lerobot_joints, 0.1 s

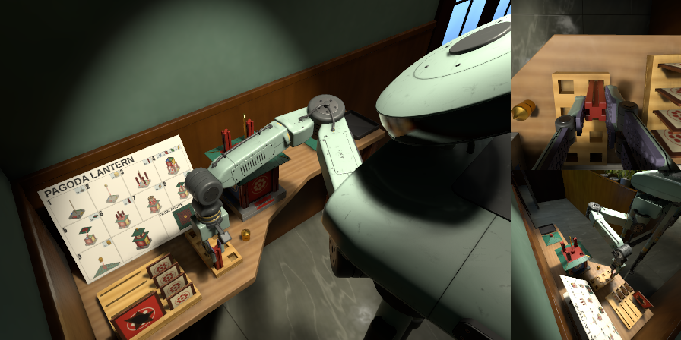R joints 45 104 -91 130 100 -80 91, 570 127 97, 0 0 -100, 12 99 0, 21. Torso joints 604. Base. Camera 56 422 889, 56 -50 -66, -69 -73 -4
{"j1.pos": 45.1, "j2.pos": 103.9, "j3.pos": -91.3, "j4.pos": 129.9, "j5.pos": 100.1, "j6.pos": -80.2, "j7.pos": 90.9, "grip.pos": 18, "t1.pos": 604.3, "forward.pos": 0.0, "left.pos": 0.0, "turn_left.pos": 0.0}

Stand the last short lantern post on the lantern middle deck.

{"j1.pos": 45.3, "j2.pos": 104.3, "j3.pos": -90.3, "j4.pos": 129.9, "j5.pos": 101.0, "j6.pos": -80.7, "j7.pos": 90.8, "grip.pos": 9, "t1.pos": 604.4, "forward.pos": -0.2, "left.pos": 0.0, "turn_left.pos": 0.0}
